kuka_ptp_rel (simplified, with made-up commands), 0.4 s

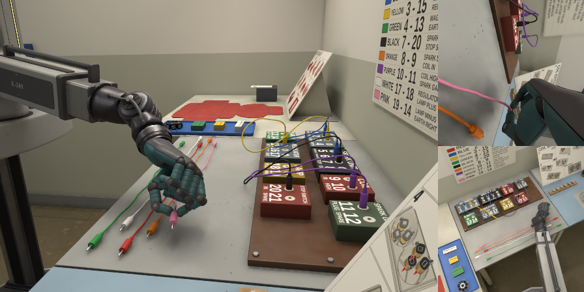R joints 18 82 52 -49 -35 2, 655 -314 44, -3 -73 -68, 99 -11 8, 0, tips 17 37 104, 19 59 104, 7 33 76, -9 29 70, -17 31 61. Torso joints 609. Base. Camera 829 -762 314, -19 93 -30, 98 20 -2

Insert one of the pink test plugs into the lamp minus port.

PTP_REL {A1 -3.10, A2 3.69, A3 20.9, A4 4.93, A5 -8.42, A6 12.48}
SET_thumb({thumb_x 0.8, thumb_y 2.1, thumb_z -1.5})
SET_index({index_x 0.4, index_y -1.2, index_z -1.4})
SET_little({little_x 0.1, little_y -0.4, little_z -0.9})
